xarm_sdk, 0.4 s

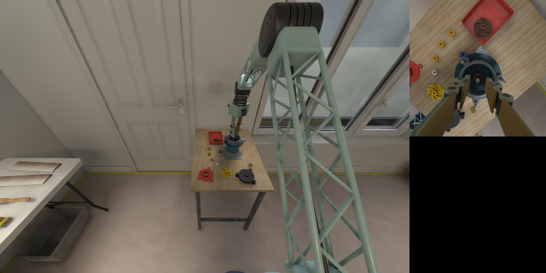R 916 -19 210, -1 0 -100, 61 -79 -1, 39. Base. Camera 66 210 830, 79 0 -61, 0 -100 0
arm.set_servo_cartesian([915.7, -18.9, 209.5, -179.6, 0.2, 37.6])
arm.set_gripper_position(188)
base.move(0.0, 0.0, 0.0)

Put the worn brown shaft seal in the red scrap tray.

arm.set_servo_cartesian([915.9, -18.7, 190.4, -179.8, 0.0, 37.6])
base.move(0.1, -0.3, 0.0)
